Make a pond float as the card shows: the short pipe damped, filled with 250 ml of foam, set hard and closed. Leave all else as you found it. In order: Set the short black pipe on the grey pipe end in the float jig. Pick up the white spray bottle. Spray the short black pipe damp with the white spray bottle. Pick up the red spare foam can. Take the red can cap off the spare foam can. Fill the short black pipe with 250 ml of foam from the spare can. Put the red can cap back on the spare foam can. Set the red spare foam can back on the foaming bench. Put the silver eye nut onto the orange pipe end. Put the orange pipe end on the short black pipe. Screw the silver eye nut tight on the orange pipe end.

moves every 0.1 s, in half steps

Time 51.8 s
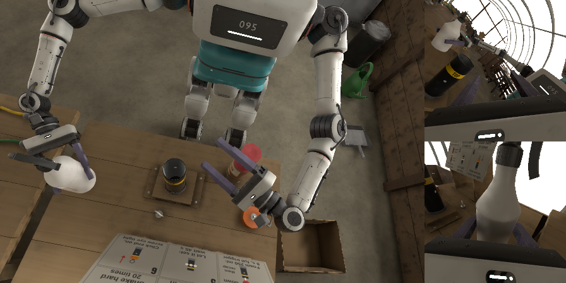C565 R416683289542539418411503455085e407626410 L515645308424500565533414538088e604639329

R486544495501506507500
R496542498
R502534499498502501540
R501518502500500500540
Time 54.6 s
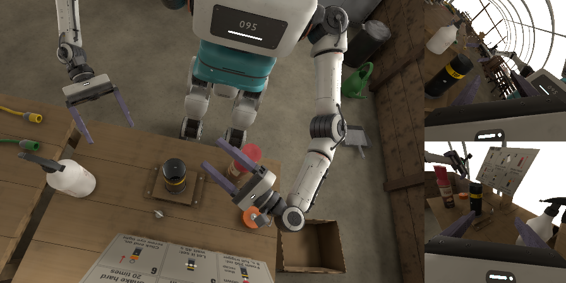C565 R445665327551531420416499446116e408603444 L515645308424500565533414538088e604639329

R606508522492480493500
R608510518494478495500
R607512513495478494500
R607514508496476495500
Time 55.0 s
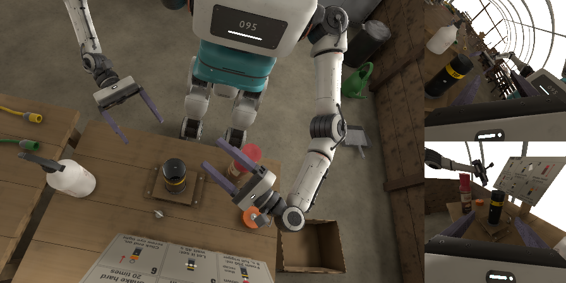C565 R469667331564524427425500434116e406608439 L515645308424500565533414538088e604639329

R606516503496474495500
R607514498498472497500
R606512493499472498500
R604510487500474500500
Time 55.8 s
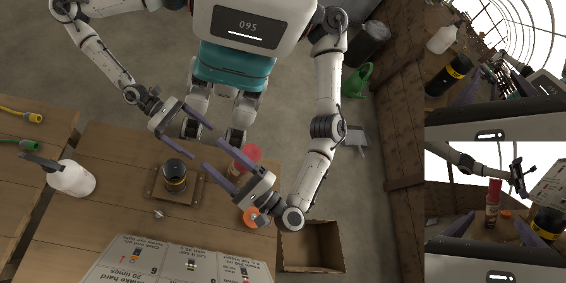C565 R516671325584520450449500414116e408628406 L515645308424500565533414538088e604639329

R587500468
R568500473
R544500481
R520498490
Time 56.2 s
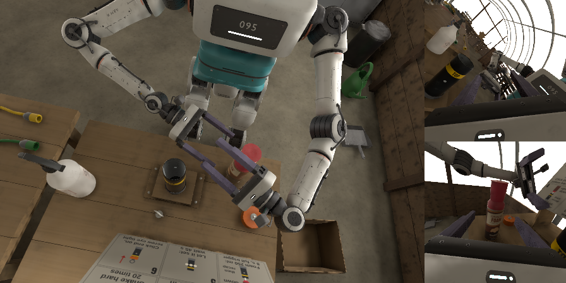C565 R531671319584520450449500414116e415638395 L515645308424500565533414538088e604639329

hold
hold
hold
hold
R521512488
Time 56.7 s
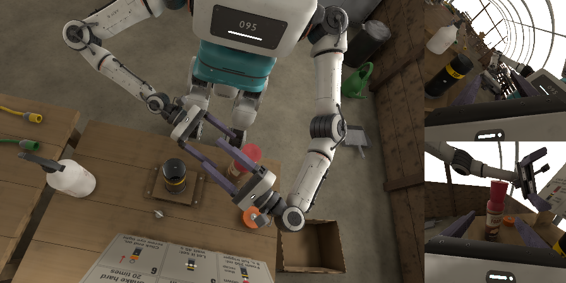C565 R532671319584521450449500414116e415638394 L515645308424500565533414538088e604639329

R543522474
R560528463
R566532461
R563532464
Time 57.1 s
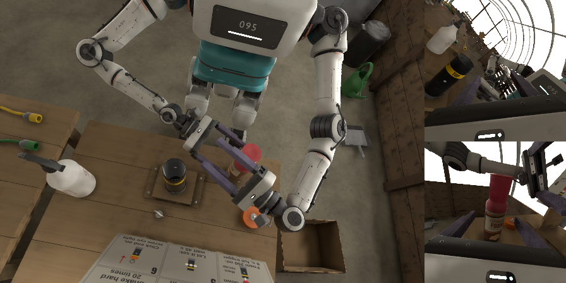C565 R544677312584520450449500414116e425647385 L515645308424500565533414538088e604639329

R554528465
R542522475
R528514484
R514506492
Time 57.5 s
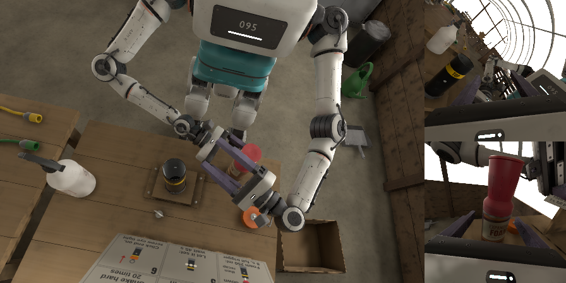C565 R553682306584520450449500414116e434652379 L515645308424500565533414538088e604639329

hold
hold
R500500500500500500460
R500500500500500500460
R500500500500500500460
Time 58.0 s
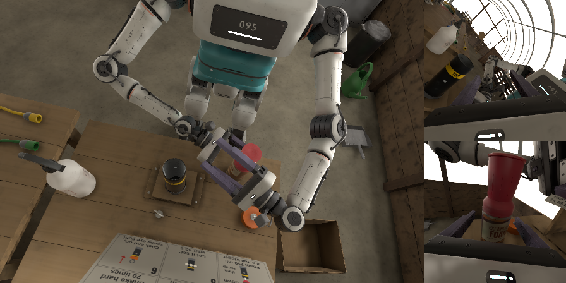C565 R554682306584520450449500414116e435653378 L515645308424500565533414538088e604639329

hold
R500500500500500500460
R500500500500500500460
R499500498500500500490
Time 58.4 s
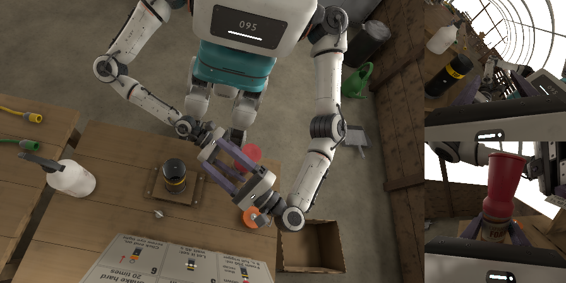C565 R554682306584520450449500414065e435653378 L515645308424500565533414538088e604639329

R499500498500500500490
R499496498500500500490
R499476498
R500452500
R502442503
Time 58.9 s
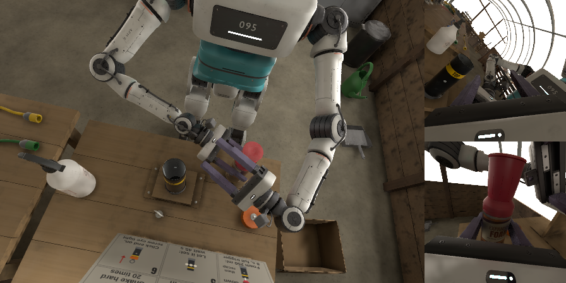C565 R554676305584521450449500414065e433650377 L515645308424500565533414538088e604639329

R501450502
R501468502
hold
hold
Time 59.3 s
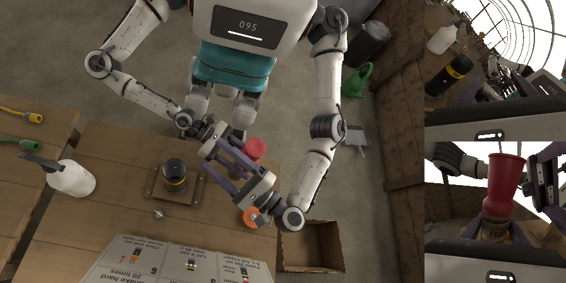C565 R554671306584521450449500414065e432646375 L515645308424500565533414538088e604639329

hold
L524492494500496500500
L549482485501490502500
L571472480502484503500
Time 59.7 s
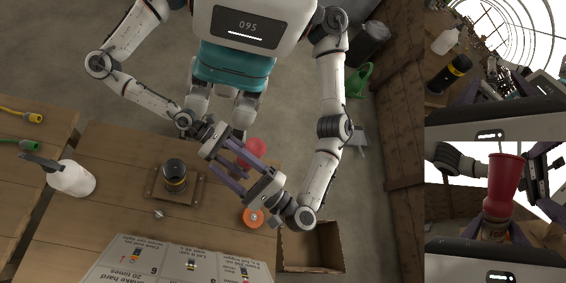C565 R554671306584520450449500414065e432646375 L522642305421499561531414539088e610640330

L581468477502480503500e593502522
L586466477501480504500e592496527
L587468478501478504500e589496532
L588470477502478503500e585492538
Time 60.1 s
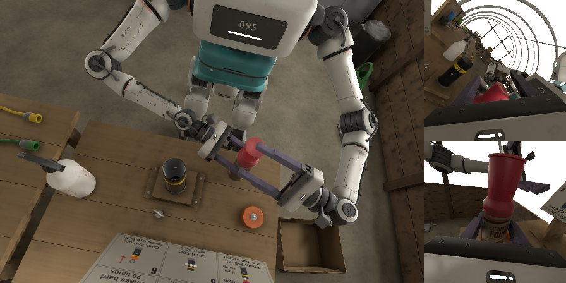C565 R554671306584520450449500414065e432646375 L541635300411496546526414543088e631640336

R500492500 L590470478501476502500e581488539
R495474496501508502500e496504505 L586470481499476498500
R489450496502516503500e496508511 L582472482499478496500
R486428498501520502500e497508510 L566478487501484494500
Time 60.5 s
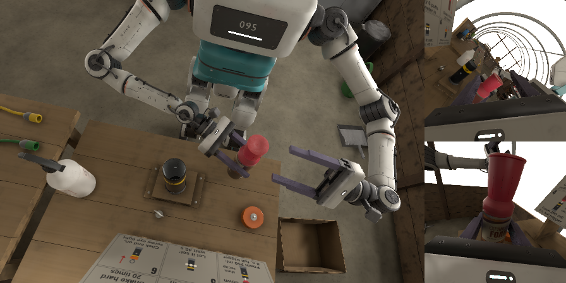C565 R552664305579523444442500418065e432646376 L560629296404498530516413548088e648636345

R484414495500524500500e502508503 L549484492499490496503
R481408495499528498500e509506495 L532490495490498497500
R482406496496528498500e516502485 L520490500480502498500
R481408495496526498500e522494476 L512484503472506496500
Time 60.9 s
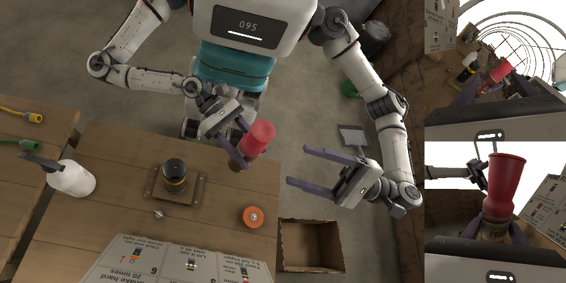C565 R549646304568522430428499430065e433647375 L566626295404503527513417554091e653633348

R481412495499524498500e525488468 L511478504468508495500
R485428494499520498500e524484466 L506470505466508496500
R489450496499516498500 L502464509465506497500
R495472496 L497456512465506497500
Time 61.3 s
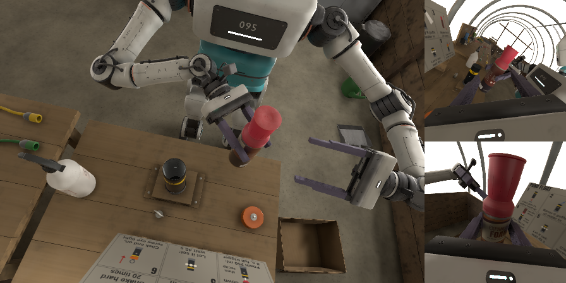C565 R545630303555521419418500443065e438644369 L568619296406515531514436575091e652628346

R499488498 L497450512465508497500
L496448511465510497500
L497446510465508497500
L501446512465508497500
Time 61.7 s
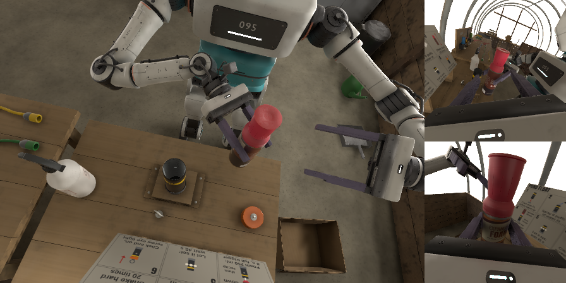C565 R545630303555521419418500443065e438644368 L567607299408526531518458589091e651623343

L506448511466510496500
L506448508468508497500
L506450508466508499500
L505454509465508497500
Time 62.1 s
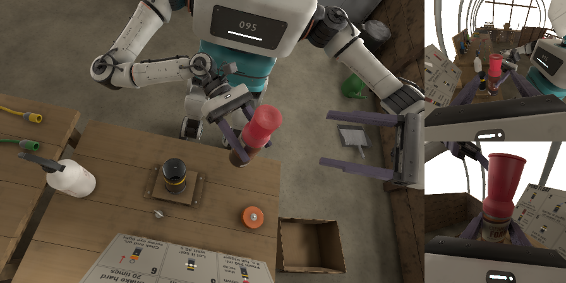C565 R545630303555521419418500443065e438644368 L569596301411536529524482596091e649616340

L501458507468506497500
L498464507473504498500
L498472507482504499500
L498486504490502500500
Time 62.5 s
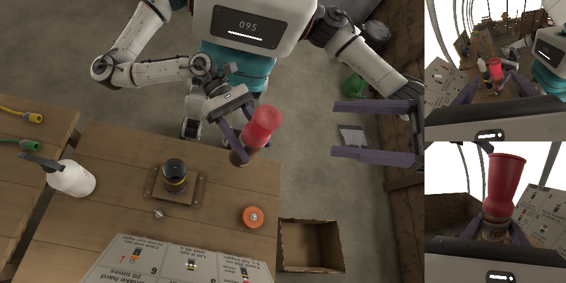C565 R545630303555521419418500443065e438644368 L568589302413542525527500596091e647610338

hold
hold
R500346497470498491500
R502192496441498480500e516406439
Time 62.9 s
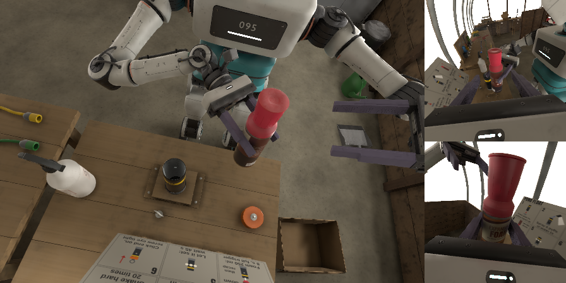C565 R545607302557505418418495443065e439640366 L568589302413542524527500596091e647610338

R504138505433498476500e539380429 L501498502
R501194507440500475500
R497448502488500494500
R498720497539500515500e468588540
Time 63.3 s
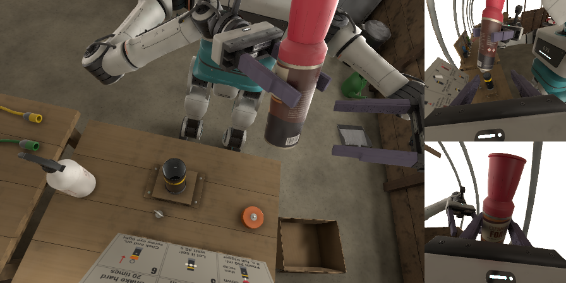C565 R545574303557484419418489444065e444621356 L569589302413542524527500596091e647610338

R495846494563502522500e466636564
R498812501560504522500e477602558
R501554504512500506500e495512509
R501280502460498488500e513424455
